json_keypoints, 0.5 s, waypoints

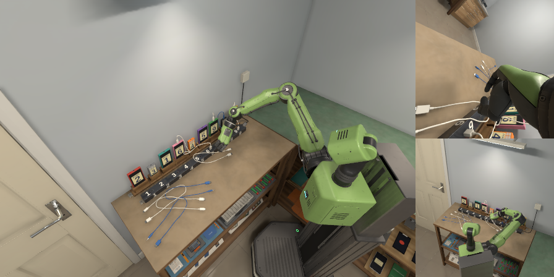R 519 -338 114, 46 2 -89, 11 99 9, 5, tips 18 32 106, 18 62 108, 6 43 74, -10 40 66. Base. Camera 501 487 1041, 7 -70 -72, -100 -7 -3
{"arm": {"points": [464.4, -341.3, 220.6, 517.9, -351.0, 112.9, 520.8, -325.9, 115.1], "thumb": [17.9, 32.5, 106.2], "index": [18.4, 62.1, 107.7], "middle": [6.2, 43.4, 74.3], "ring": [-10.0, 40.4, 65.8]}, "base": [0.0, 0.0, 0.000]}

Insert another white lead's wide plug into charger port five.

{"arm": {"points": [494.8, -352.2, 176.1, 506.5, -379.6, 59.2, 501.9, -355.0, 55.7], "thumb": [17.9, 32.4, 106.2], "index": [18.3, 62.2, 107.7], "middle": [6.2, 43.2, 74.3], "ring": [-10.0, 40.4, 65.9]}}
